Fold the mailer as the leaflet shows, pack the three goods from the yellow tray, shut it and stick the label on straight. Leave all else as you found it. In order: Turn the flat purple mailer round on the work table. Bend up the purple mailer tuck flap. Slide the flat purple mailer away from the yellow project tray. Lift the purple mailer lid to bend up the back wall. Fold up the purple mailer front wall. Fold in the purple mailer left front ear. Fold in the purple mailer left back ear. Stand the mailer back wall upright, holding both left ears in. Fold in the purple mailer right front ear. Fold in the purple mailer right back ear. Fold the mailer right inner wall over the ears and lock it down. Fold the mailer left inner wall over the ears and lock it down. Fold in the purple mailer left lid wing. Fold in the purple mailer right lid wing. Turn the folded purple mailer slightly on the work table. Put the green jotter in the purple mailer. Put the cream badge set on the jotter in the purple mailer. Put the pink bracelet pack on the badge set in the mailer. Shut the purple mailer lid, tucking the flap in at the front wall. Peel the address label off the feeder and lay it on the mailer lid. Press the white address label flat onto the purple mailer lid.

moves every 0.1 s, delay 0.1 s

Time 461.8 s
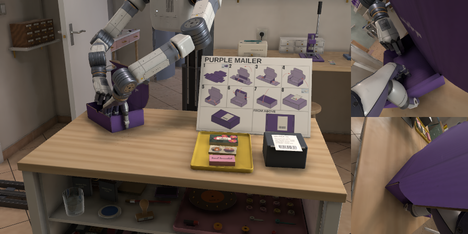C520 R417630632472595491562511422009t516537625i523562624m506561623r489543554l478542551e402572733 L443632595508600502563496422064t514492624i521417625m502411623r488418622l472417609e516546600

hold
hold
R497503498500500500500 L497503498500500500500
hold
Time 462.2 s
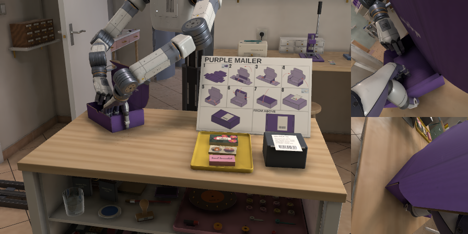C520 R417630632471595492561512422009t516538625i523562624m506561623r489543554l478542551e402572732 L443632595507600502563497422064t514492624i521417625m502411623r488418622l472417609e518547600

hold
L500503501
hold
hold
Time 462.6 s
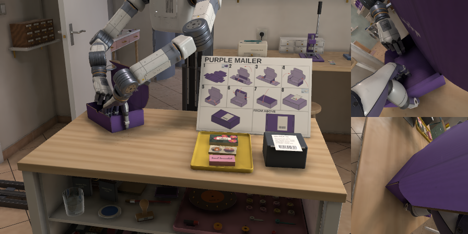C520 R416629632470595492562513422008t517539624i523562624m506561623r490544555l478542551e402572732 L442631594506600503563498423064t515492624i521417625m504411624r488418622l472417609e518547600

R500514504501501498500 L504512502499501495500
R501525510501501497500 L508521504497502493500
R501528512502501497500 L510523504497502493500
R501529512
